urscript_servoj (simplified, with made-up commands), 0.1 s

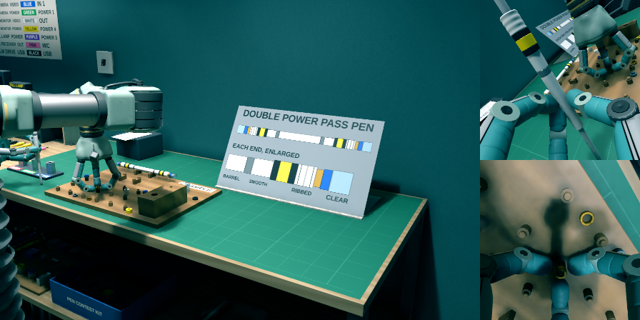R joints 84 22 -92 98 -129 104 114, 489 -62 19, 1 0 -100, -34 94 0, 18, tips 0 -17 132, 15 8 133, -15 9 132. L joints 54 69 -88 120 -117 -22 -80, 466 149 110, 54 -84 -1, -84 -54 1, 5, tips 0 16 147, 6 -5 144, -5 -6 143. Torso joints 290. Base. Camera -281 -974 446, 82 50 -29, 52 -85 0
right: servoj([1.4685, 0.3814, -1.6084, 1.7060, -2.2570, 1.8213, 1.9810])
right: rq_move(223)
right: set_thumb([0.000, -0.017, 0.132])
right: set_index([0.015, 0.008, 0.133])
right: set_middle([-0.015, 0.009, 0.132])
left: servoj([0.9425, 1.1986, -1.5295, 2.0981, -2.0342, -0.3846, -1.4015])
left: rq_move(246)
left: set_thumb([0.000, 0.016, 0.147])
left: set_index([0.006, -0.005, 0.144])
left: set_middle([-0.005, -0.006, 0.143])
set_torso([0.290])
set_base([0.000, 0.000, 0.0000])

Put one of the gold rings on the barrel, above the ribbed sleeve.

right: servoj([1.4683, 0.3803, -1.6085, 1.7043, -2.2566, 1.8213, 1.9802])
right: rq_move(222)
right: set_middle([-0.015, 0.008, 0.132])
left: servoj([0.9412, 1.1973, -1.5331, 2.0940, -2.0361, -0.3825, -1.4010])
left: rq_move(255)
left: set_thumb([0.002, -0.006, 0.134])
left: set_index([-0.006, 0.007, 0.134])
left: set_middle([0.004, 0.007, 0.135])
set_base([0.000, 0.000, -0.0003])
